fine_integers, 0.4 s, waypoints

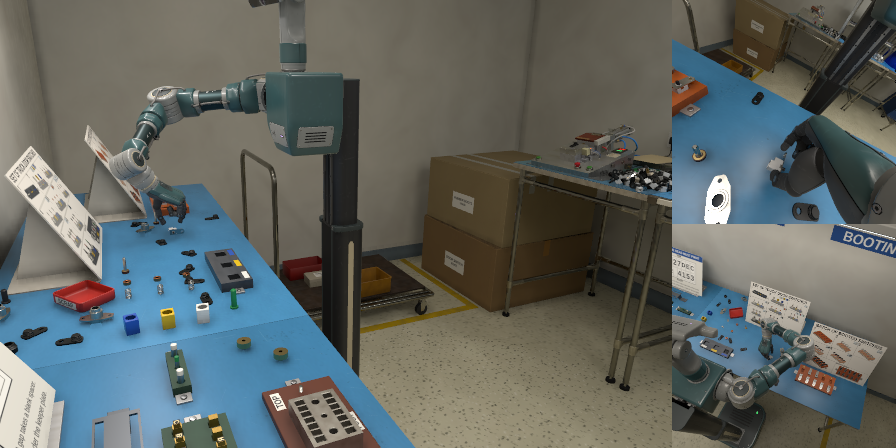R 400 -127 943, 0 -24 -97, -100 -1 0, 19, tips 15 23 124, 15 71 125, 6 43 74, -10 41 66, -22 39 59. Base. Camera 543 1381 1389, -39 -87 -30, -91 41 1
40022,-12687,94322,20967,-20854,2631,1942,1494,2266,12419,1533,7074,12534,646,4341,7407,-978,4070,6551,-2173,3900,5941,0,0,0

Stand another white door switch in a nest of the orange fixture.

40052,-12662,91878,20969,-20845,2627,1992,1481,2323,12420,1526,7050,12529,621,4356,7345,-977,4062,6504,-2136,3926,5851,-66,-29,-6
